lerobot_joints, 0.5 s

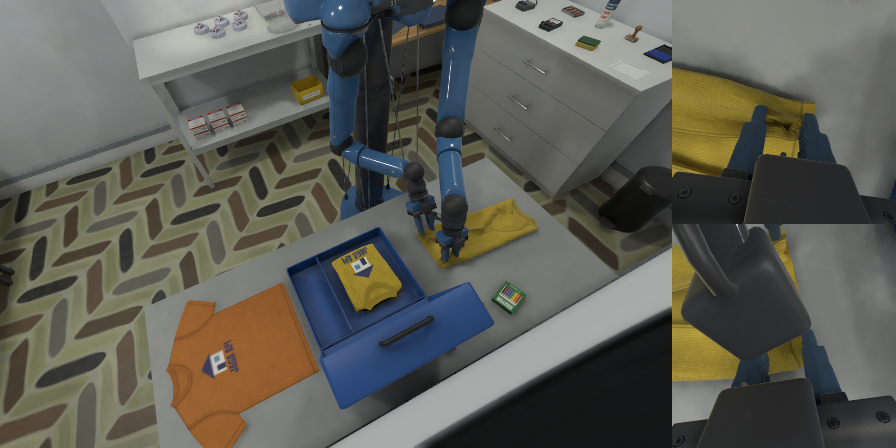R joints -23 -14 115 -18 -69 29, 461 -124 832, 60 -5 -80, -9 -100 0, 33. L joints -36 36 56 -9 -79 32, 591 -122 831, 26 -1 -96, -9 -100 -1, 33. Torso joints 681. Base. Camera 874 -653 1823, -51 21 -83, 48 87 -8
{"right_j1.pos": -22.8, "right_j2.pos": -14.0, "right_j3.pos": 115.4, "right_j4.pos": -17.7, "right_j5.pos": -68.5, "right_j6.pos": 29.3, "right_grip.pos": 35, "left_j1.pos": -36.5, "left_j2.pos": 35.9, "left_j3.pos": 56.1, "left_j4.pos": -8.6, "left_j5.pos": -79.2, "left_j6.pos": 32.1, "left_grip.pos": 35, "t1.pos": 680.6, "forward.pos": 0.0, "left.pos": 0.0, "turn_left.pos": 0.0}

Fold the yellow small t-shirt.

{"right_j1.pos": -22.7, "right_j2.pos": -13.8, "right_j3.pos": 114.5, "right_j4.pos": -17.6, "right_j5.pos": -67.7, "right_j6.pos": 29.4, "right_grip.pos": 35, "left_j1.pos": -36.9, "left_j2.pos": 37.3, "left_j3.pos": 52.7, "left_j4.pos": -8.3, "left_j5.pos": -77.5, "left_j6.pos": 32.8, "left_grip.pos": 35, "t1.pos": 680.6, "forward.pos": 0.0, "left.pos": 0.1, "turn_left.pos": 0.0}
